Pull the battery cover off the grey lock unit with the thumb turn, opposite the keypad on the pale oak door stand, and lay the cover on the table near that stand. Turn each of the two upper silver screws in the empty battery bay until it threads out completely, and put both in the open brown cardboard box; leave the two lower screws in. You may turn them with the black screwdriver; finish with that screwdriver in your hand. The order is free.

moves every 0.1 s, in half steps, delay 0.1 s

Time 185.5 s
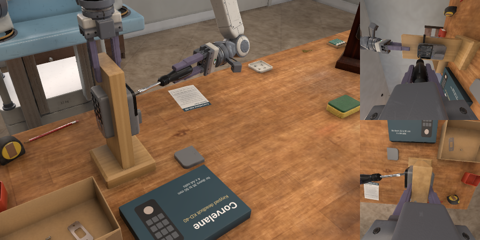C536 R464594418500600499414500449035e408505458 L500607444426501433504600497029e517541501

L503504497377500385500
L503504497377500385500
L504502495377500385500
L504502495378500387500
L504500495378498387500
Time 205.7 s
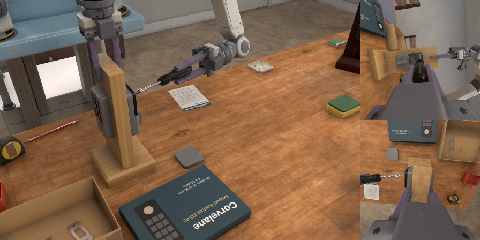C536 R464594418500600499414500449035e408505458 L502607443428499430483403519029e517542501

L499494502380500385500
L497496503380500385500
L496498505380500385500
L496498505386500391500
L493500499415500418500
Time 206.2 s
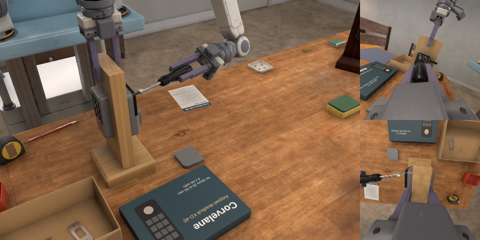C536 R464594418500600499414500449035e408505458 L501606443427499431433479571029e517542501

L490500494454500458500
L492500491512500513500
L498500490562500559500
L498500490597500592500
L498502490613498608500
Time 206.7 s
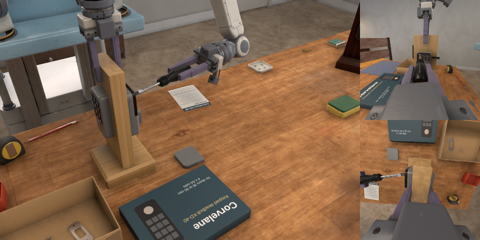C536 R464594418500600499414500449035e408505458 L501606443427499432435472570029e517541501

L499502492620498615500
L499504492620498618500
R502514507 L498504493620498618500
L497504495622498619500
L497504495622498619500
